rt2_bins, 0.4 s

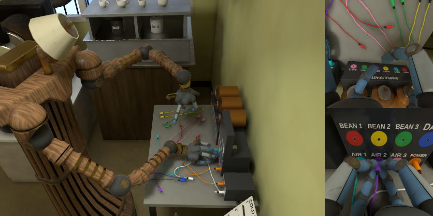R 832 251 40, 91 27 -31, 0 -74 -67, 9, tips 0 -18 178, 15 0 179, 0 10 179, -12 1 180. L 607 450 205, 5 14 -99, -95 30 0, 23, tips 0 21 163, 147 0 157, 0 -21 163, -146 0 157. Base. Camera 921 -841 1328, -27 72 -64, 95 32 -5

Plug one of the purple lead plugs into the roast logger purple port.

0 131 128 127 128 128 128 255 128 151 109 99 128 96 129 99 95 158 127 93 128 128 128 128 128 128 226 128 128 128 128 128 128 128 128 128 128 128 128 128 128 128
